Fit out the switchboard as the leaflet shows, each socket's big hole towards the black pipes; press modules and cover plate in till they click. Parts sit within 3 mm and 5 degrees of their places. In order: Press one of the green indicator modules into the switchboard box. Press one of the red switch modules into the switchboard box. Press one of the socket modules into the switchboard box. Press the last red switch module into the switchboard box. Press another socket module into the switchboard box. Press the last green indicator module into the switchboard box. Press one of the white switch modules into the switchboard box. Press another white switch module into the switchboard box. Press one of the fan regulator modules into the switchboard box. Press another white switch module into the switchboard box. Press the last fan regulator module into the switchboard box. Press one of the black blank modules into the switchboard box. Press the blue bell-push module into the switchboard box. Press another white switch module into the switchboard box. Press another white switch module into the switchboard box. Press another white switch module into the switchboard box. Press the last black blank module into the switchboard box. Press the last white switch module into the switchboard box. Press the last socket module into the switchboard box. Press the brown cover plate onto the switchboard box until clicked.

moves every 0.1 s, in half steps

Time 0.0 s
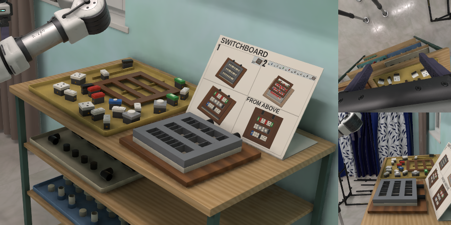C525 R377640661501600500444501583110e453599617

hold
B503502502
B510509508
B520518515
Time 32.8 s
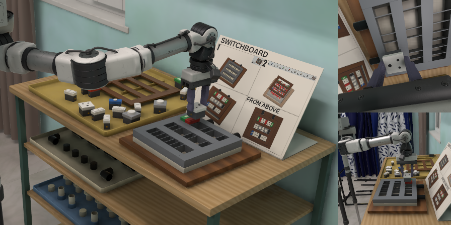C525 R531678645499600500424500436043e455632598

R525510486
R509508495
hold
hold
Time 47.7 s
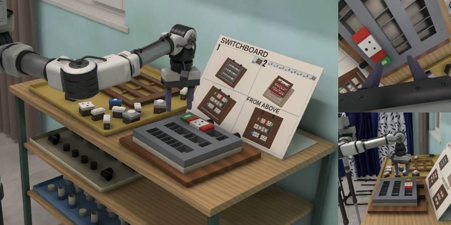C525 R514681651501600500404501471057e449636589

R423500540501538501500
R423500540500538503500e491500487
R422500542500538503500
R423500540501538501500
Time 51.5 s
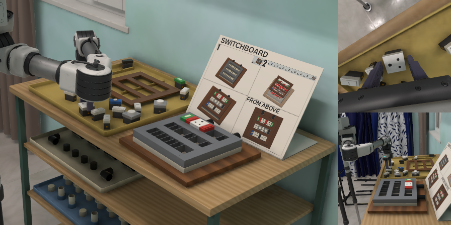C525 R438701689500600500454500589057e457642601

R500500500500500500460
hold
R500500500500500500460
R500500500500500500490
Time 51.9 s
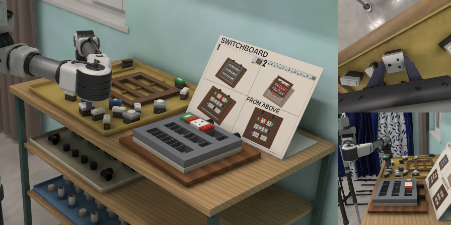C525 R438701689500600500454500589043e457642601

R500494500500500500490
R500484500500500500490
R500466500
R500442500
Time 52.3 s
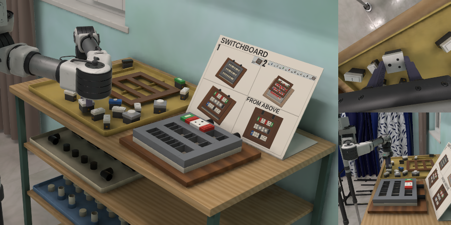C525 R438696689500600500455500589043e457641601

R503428497500496500500e501460499
R510424493500488500500
R528432483500478500500
R548446472500470500500
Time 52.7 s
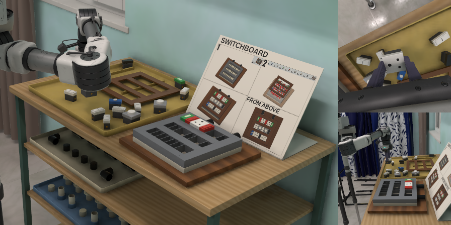C525 R442681687500600500445500583043e456634599

R567460463500464500500
R577476457500462500500e468482453
R583490454500460500500e465470453
R584496453499460499500e472486463
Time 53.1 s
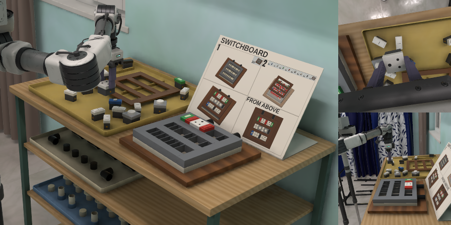C525 R458676678500600501424499565043e450630590

R586500454499460499500e479504471
R587502453499460499500
R586502452500460500500
R584500453500460500500
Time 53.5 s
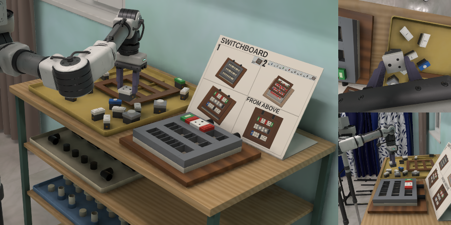C525 R476676668499600500409499540043e446633585

R586500454499460499500e496502496
R586500454499460499500e499498499
R584500453500460497500e500502500
R584500453501460499500e503502503
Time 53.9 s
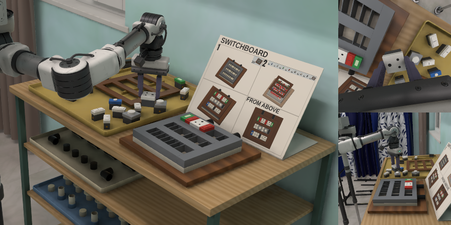C525 R494676658500600500401500512043e445634584

R586502454500460500500e507502507
R586502454499460499500e511500515
R584502456500460497500e515496516
R584502456500460497500e515496519
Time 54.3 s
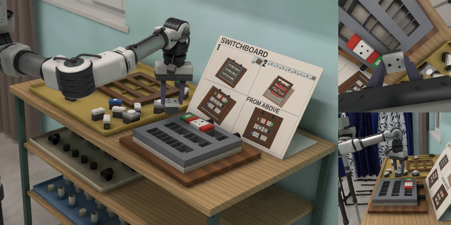C525 R512676648500600500401500484043e448634587

R584498456500460497500e523492528
R584504456500460500500e525496534
R585500457500460500500
R584506456500460497500
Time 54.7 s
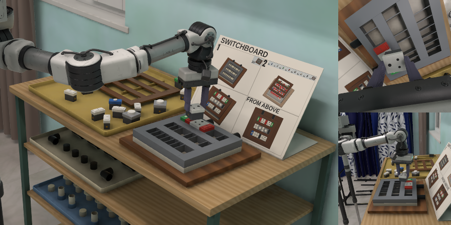C525 R530676639499600500410499456043e453632594

R577510460500462497500
R567510466500468497500
R551512475499476499500
R530512486499484499500
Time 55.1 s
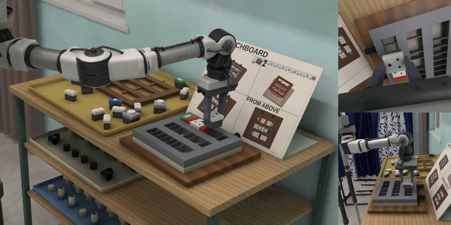C525 R543678632499600500421500438043e458632603

R516510496499490499500
hold
hold
R500500500
hold
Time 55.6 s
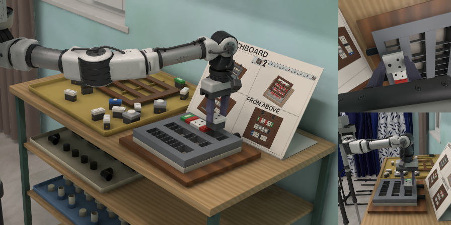C525 R544679631500600500423500436043e459632604

R500504500
R499510501
R500516503
R501522501
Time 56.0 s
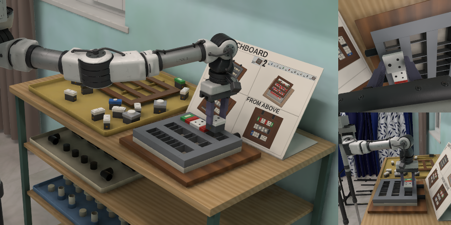C525 R544682631500600500423500436043e459634604

R500526500
R500528500
R500530500
R500534500
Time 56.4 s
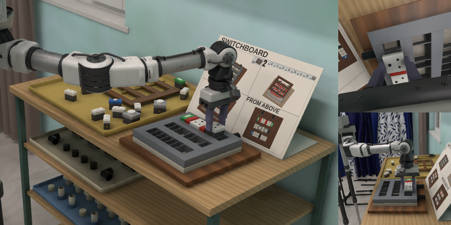C525 R544688632500600500423500436043e459637604

R500536500
R500538500
R500536500
hold
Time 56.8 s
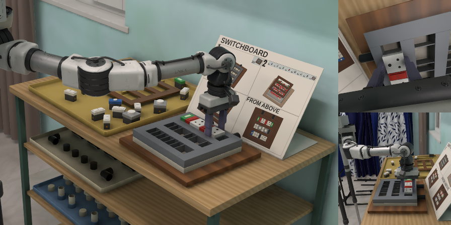C525 R544691632501600500423500436043e458639604

R501518499
R501506499
R501500499
hold
hold
R500500500
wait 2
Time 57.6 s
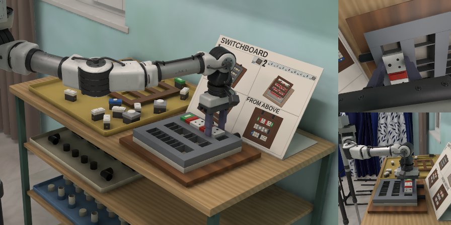C525 R544691632500600500423500436043e458639604

hold
R500500500500500500514
hold
hold
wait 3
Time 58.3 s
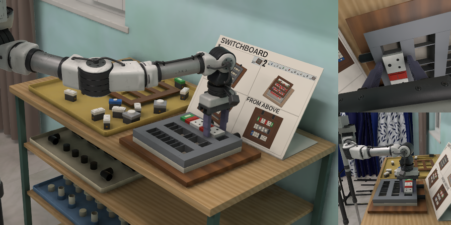C525 R544691631500600500423500436057e458639604

R500496500
R501488499
R500476503
R497464511501502501500
